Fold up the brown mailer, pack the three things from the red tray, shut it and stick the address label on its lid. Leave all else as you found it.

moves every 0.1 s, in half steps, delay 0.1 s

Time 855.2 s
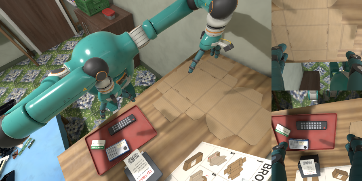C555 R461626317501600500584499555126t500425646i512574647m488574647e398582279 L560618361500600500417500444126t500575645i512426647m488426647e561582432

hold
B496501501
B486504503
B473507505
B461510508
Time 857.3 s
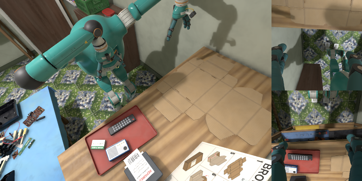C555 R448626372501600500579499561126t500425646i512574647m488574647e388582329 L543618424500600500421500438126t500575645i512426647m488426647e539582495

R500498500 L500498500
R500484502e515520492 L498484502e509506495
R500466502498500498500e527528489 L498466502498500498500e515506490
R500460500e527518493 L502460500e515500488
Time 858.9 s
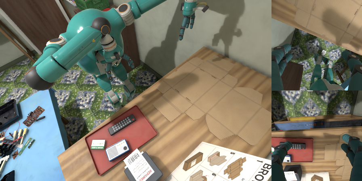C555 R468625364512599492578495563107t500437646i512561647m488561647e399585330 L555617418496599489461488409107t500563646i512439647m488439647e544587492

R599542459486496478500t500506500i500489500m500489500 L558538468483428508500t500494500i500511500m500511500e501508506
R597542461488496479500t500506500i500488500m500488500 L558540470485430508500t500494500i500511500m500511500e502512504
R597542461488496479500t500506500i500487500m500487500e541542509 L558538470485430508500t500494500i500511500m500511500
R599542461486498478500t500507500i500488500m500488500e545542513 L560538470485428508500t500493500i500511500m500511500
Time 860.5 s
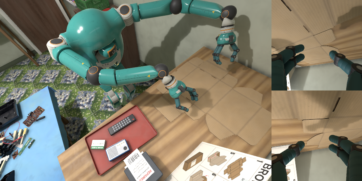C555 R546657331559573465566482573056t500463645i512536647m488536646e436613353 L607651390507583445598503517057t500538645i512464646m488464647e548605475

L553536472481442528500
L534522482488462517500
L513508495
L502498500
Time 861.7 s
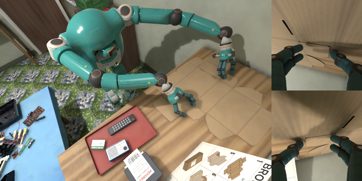C555 R545671331560571464566481573059t500461645i512538647m488538647e436619353 L614672384515578439586521547059t500539645i512462646m488462647e547618465

R491512525506500503500 L475516511504500504500
R482512520509502505500 L474514515507500509500
R474512519513502508500 L470514521509500511500
R469510523515502510500t500498500 L465514524511500511500
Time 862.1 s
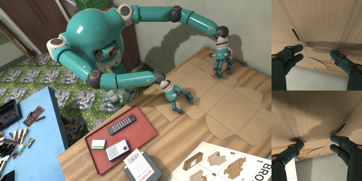C555 R542671335559573466566481572058t500463645i512538647m488538647e435619352 L609672386514579441585521548060t500539645i512462646m488462647e547617471

R465510526515502512500 L461514528513500511500
R461510526517500512500t500496501 L460514530513500513500
R459510528519500512500 L458514532513500513500
R454510529519502512500t500495501 L454512533515500514500
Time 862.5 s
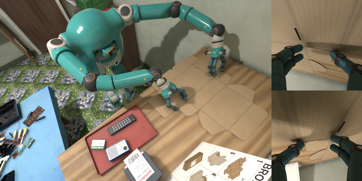C555 R535670340553580473567479571057t500464645i512538647m488538647e431618347 L601672392510584447584521549059t500538645i512462646m488462647e548613478

R454510531519502514500t500494501e478494479 L452512533514500516500
R454510531519502514500 L452512533514500516500
R454510531519502514500t500493501 L452512535514500516500
R453510529519500514500t500493501 L452512535514500516500t500502501
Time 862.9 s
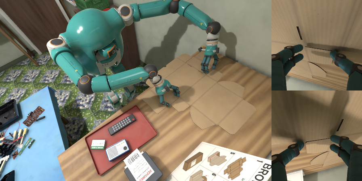C555 R524670348545588484570477568057t500463645i512538647m488538647e425616342 L590672399503590456583523552059t500538645i512462646m488462647e548608486

R454510529519500512500 L454512531513500513500
R459512528517502512500t500493501 L458512530513500513500
R463512526517502512500t500493501 L462514530513500513500t500502501
R465512524515502510500 L465514526511500511500
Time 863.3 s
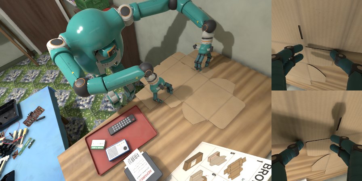C555 R516670354537592493572476565059t500461646i512538647m488538647e422617339 L582671405497593463581524553059t500538645i512462646m488462647e547605490

R470512521513500510500 L469514523509498511500t500503501
R474512517511500507500 L474514519509498511500
R483514510508502505500 L482514514
hold
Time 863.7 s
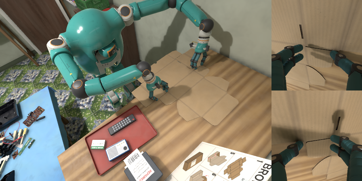C555 R511670357534594498573475564059t500461646i512538647m488538647e420617338 L577671408494594468580524555059t500539646i512462646m488462647e547604492

hold
L495514506502500504500
Rt500493500 Lt500503500
R496512502504500500500
R498508504 L500510504501500506500t500503500
R497478512 L516488500496502514500
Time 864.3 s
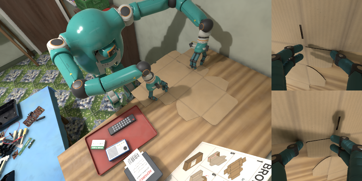C555 R511670357533594499573475564060t500461645i512538647m488538647e420617338 L577671409494594468580524555059t500539645i512462646m488462647e546603492

R495450526e502468498 L533464496489502523500t500504501
R500452556t500501500e513466508 L539452490482504532500t500502500
R500480587500500498500t500505500 L533462490480506536500t500499500
R500496589t500506500 L527474489482506532500
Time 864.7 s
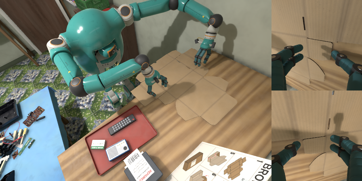C555 R510662364533594500573475563066t500455646i512538647m488538647e421612338 L582665408478590462576540551062t500542646i512462646m488462647e547606487

R499496578498500500500 L523480491485506528500t500498500
R500496572 L519482492485506523500
R501496585 L511490495492502513500
R499496599500500498500
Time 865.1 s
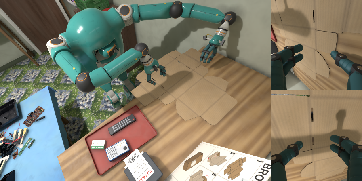C555 R510661382534594498573475564060t500460646i512538647m488538647e428611344 L587659405457577453567562540061t500540646i512462646m488462647e548611471

R500496607498500498500 L500502502500500500500
R499496600e545490549 L500502502500500500500
R499498560
R500500520
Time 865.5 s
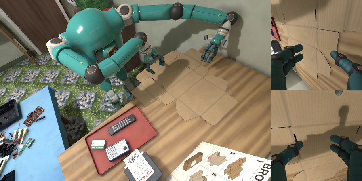C555 R510660406534594497573475564060t500461646i512538647m488538647e438610355 L587659405456576452566564540060t500540646i512462646m488462647e548612469

hold
hold
hold
hold
L500502500
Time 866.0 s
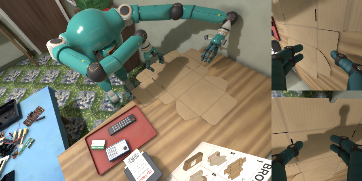C555 R510660406534594497573475564060t500461646i512538647m488538647e438610355 L587659405456576452566564540060t500540646i512462646m488462647e548612469

L500504500
hold
hold
hold
R506530505 L502510500
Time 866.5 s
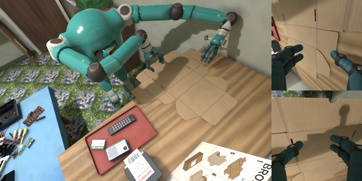C555 R510660406534594498573475564060t500461646i512538647m488538647e438610355 L587659405456576452566564540060t500540646i512462646m488462647e548612469

R511556507500502498500 L506522499
R509548505 L508526499
R504526500 L506524497500502500500
R500516500 L506524497
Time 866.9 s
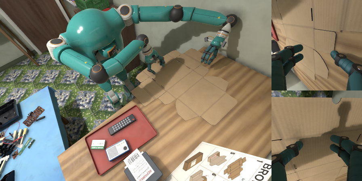C555 R512669407535594497573475563060t500461646i512538647m488538647e439615356 L588663405456576452566564540060t500540646i512462646m488462647e547615464

R498514502 L502524496
R498512502 L491516489
L476506481
L468498476
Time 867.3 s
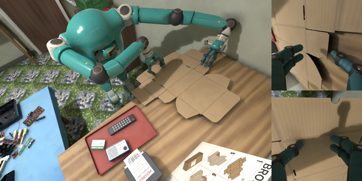C555 R512671407535594497573475563059t500461646i512538647m488538647e439617356 L588667403455576452566564539060t500540646i512462646m488462647e546616462

R500498500 L468498476
R500490498 L481500486
R505480492500500502500 L494498495t500499500
R521470470494502513500
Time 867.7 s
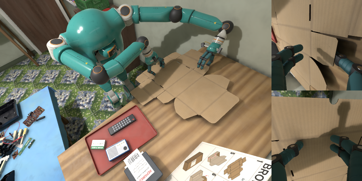C555 R512670407535594497573475563059t500461646i512538647m488538647e439616356 L582667399455576453566564540061t500540646i512462646m488462647e547616470

R536468448491504525500 L500500500
R543484438491506529500 Lt500499499
R543504438493506529500
R532522451493504523500 L500498500
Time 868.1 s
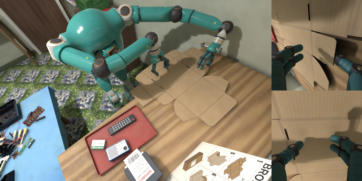C555 R518665397520598492578489562059t500461646i512538647m488538647e444610363 L582667399455576452566564540060t500539646i512462646m488462647e547616470

R515540474495502511500 L500494500t500499500
R505542491 L496484498
L491468493502500498500
R498512498 L483462486502500496500
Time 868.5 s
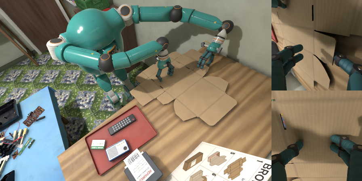C555 R523671391509599489579500561059t500461646i512537646m488538647e448612371 L582666399455576452566564540060t500539645i512462646m488462647e548615470

Ri500501501 L476468481505500494500
L472474479505498494500
Ri500502502 L469482474505498494500e500476514
L469488474505500494500
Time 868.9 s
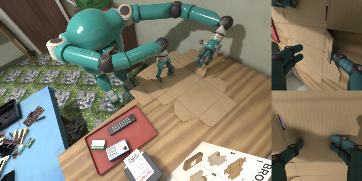C555 R523671391509599490579499561059t500461646i512537645m488538647e448612370 L577659395459579454568560542060t500539645i512462646m488462647e548611474

L467492472505500494500
Ri500502502 L467500474505500494500
L469504474502500496500
L469510474502498496500
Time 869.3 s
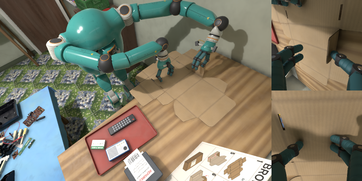C555 R523671391510599490579499561059t500461646i512537646m488538647e447612370 L569657389463583457571555544060t500539645i512462646m488462647e548607475

Ri500503502 L471516475t500499501
L474520477502500498500
L478526481
L480530484500500498500
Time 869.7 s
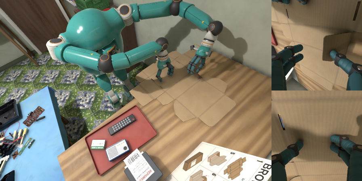C555 R523671391510599490579498561059t500461646i512537646m488538647e447612370 L563660385465584458572553546059t500539646i512462646m488462647e548608474

L483536486500500498500
Ri500504502 L489528489
L494516495502500500500
Lt500500499
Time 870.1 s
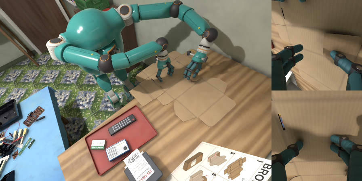C555 R523671391510599490579498561059t500461646i512537646m488538647e447612370 L559666381466585459572552546059t500538646i512462646m488462647e548610473

hold
Lt500501499
hold
Ri500505501 Lt500502500
R500512500498502504500 L504500498
hold
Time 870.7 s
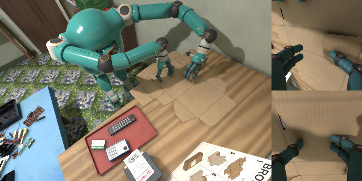C555 R522671391510599490579498561059t500461646i512537647m488538647e447612370 L559667382466585460572551546059t500538645i512462646m488462647e548610473

hold
Lt500502501
hold
Ri500506502 L502498500
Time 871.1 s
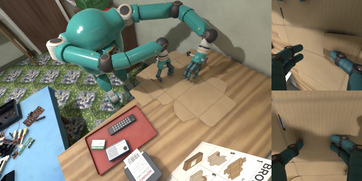C555 R522671391509599490580499560059t500461646i512537646m488538647e448612370 L559667381466585460572551546060t500539645i512462646m488462647e548610472

L505464511500500498500
R498508498 L503430525500500496500
R491478487500500498500 L481442548501498492500
R485444470505500492500e474468447 L450482571504498486500t500499499
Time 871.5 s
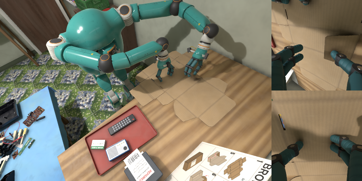C555 R522671391509599490580499561060t500461646i512538647m488538647e448612370 L560659384468585460573550547061t500540646i512462646m488462647e548606476

R480442441514498479500i500499499 L433506581506498485500
R473468418524496466500i500496498 L429514581506498485500t500499500
R468488404530494461500 L429518579506500483500
R471490402533494459500 L431518579506500483500
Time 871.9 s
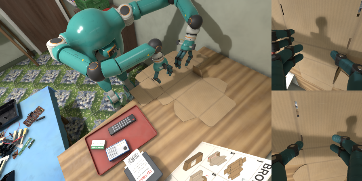C555 R518661379524597500577481561061t500461646i512541647m488538647e435610351 L547658401479590462577540550060t500539645i512462646m488462647e545597496

R472490404533494459500i500499500 L431518581506498485500
R474492407533494459500 L433516577506498485500
R474492407530494461500 L456510547
R476494409528494463500 L484504516502502498500
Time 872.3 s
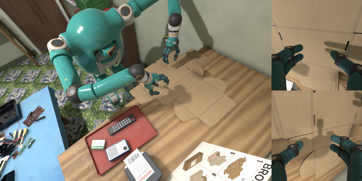C555 R513658359552582524562444555060t500461646i512538647m488538647e409623333 L533662418492593465581527552060t500539646i512462646m488462647e538588511

R485498440519496474500
R494502479
R502498500
hold
